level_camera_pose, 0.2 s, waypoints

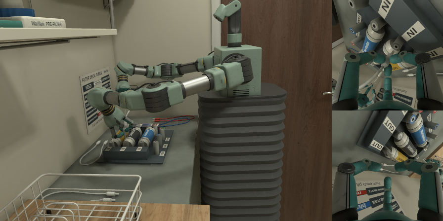R -259 389 1529, 6 84 -54, 0 -55 -84, 33, tips 0 -24 133, 21 12 133, -21 12 132. L -219 434 1219, 30 84 46, -43 55 -72, 12, tips 0 14 131, 12 -6 130, -13 -7 130. Base. Camera 552, -2 27 96, 100 6 0
R435597632506584446500445416033t500500500i500500500m500500500 L445608555530584546457555428012t500500500i500500500m500500500 B500500500

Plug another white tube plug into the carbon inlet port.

Rt500499500 L446611555532581549455559433000t500498499i484503489m516503488
